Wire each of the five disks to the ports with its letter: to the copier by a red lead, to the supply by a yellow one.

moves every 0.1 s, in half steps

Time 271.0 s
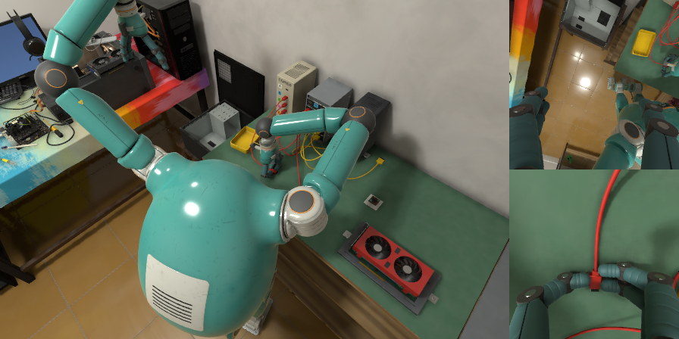C552 R506733422510599494553500585010t500487627i512513628m488515629e568653405 L407627458500600500591500458126t500575645i512426647m488426647e370605405

R500494500e501488498
R501482498t500510495i500493498m500489495
R501464498t500507497i500496499m500491497
R500440500m500492497
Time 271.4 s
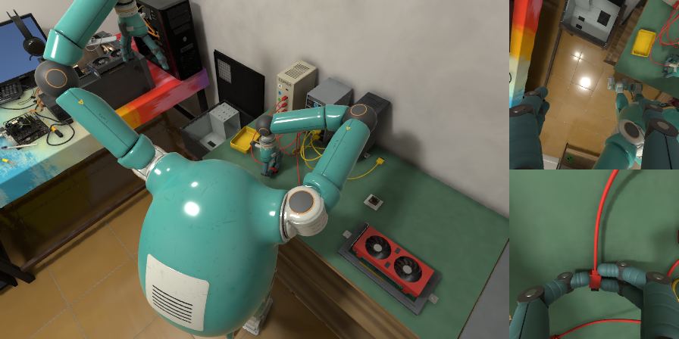C552 R506729422510599494553500585009t500487628i512513629m488514630e568649404 L407627458500600500591500458126t500575645i512426647m488426647e370605405

R501416503500498500500t500507496m500492496
R510406513500486500500
R523410529498466499500
R533420544498450499500e508468480
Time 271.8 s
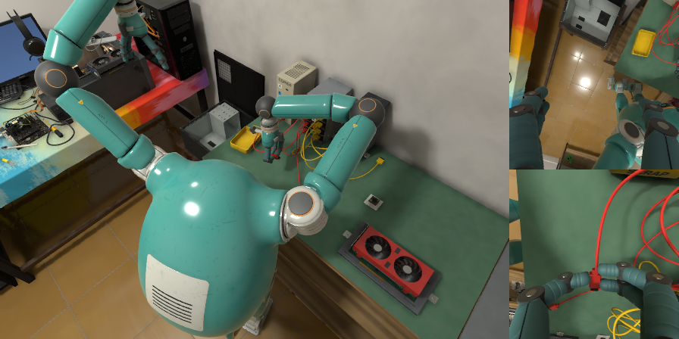C552 R509710425511599495541500591009t500487629i512513629m488514630e570640400 L407627458500600500591500458126t500575645i512426647m488426647e370605405

R541434556498438499500e510478482
R544442562499430497500
R545446562499428497500t500509495i500495498m500491496
R547448563501428498500t500510494i500494497m500490495
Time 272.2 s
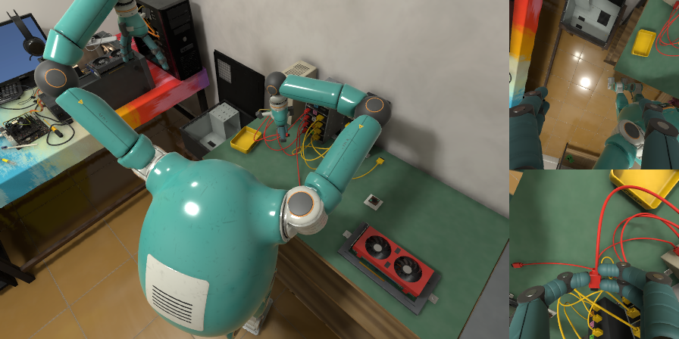C552 R518696439513599500492501600009t500487629i512513629m488514630e572637397 L407627458500600500591500458126t500575645i512426647m488426647e370605405

R547456563501428498500t500511493i500493496m500489494
R547466563499428497500e503500497
R547476563499428497500t500512493i500492496m500488494
R547488563501438498500
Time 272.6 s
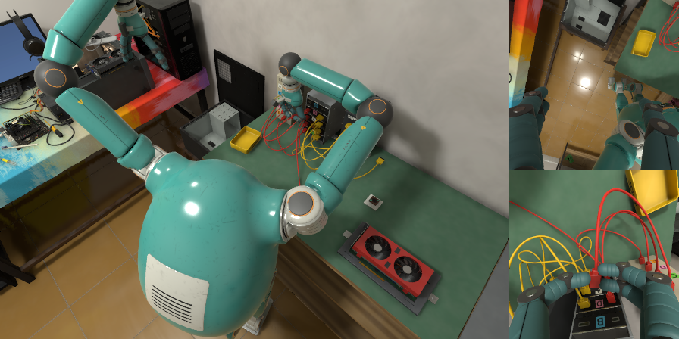C552 R529688453512599506442502581009t500487629i512513629m488514630e573638396 L407626458500600501591500458126t500575645i512426647m488426647e370605404

R549504559501452498500
R544510551501470498500t500510494i500493497m500489495
R532508537501488498500t500509494i500494497m500490495
R519504521t500508495i500495498
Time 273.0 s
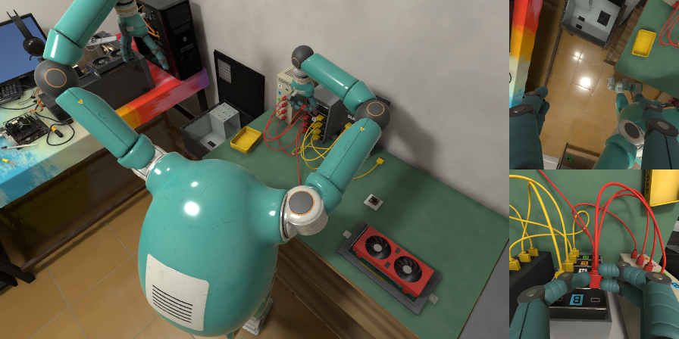C552 R538689464510599508424502565009t500487629i512513630m488514631e573642398 L407627458500600500591500458126t500575645i512426647m488426647e370605405

R508502508
hold
R500500500
hold
R501500503500498500500
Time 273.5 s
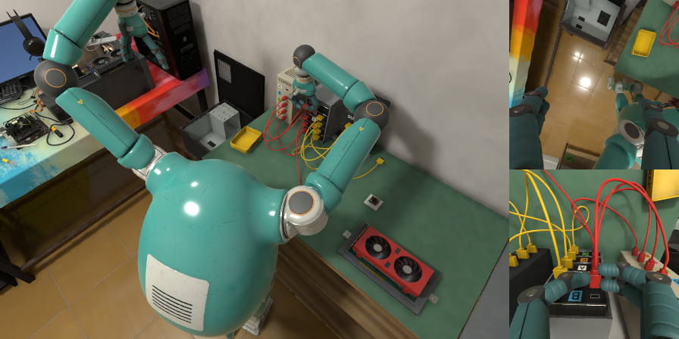C552 R539690465511599509424502565009t500487629i512513630m488514631e573642398 L407627458500600500591500458126t500575645i512426647m488426647e370605405

R506498507500496500500
R507498509499496502500
R508500508
R506500507
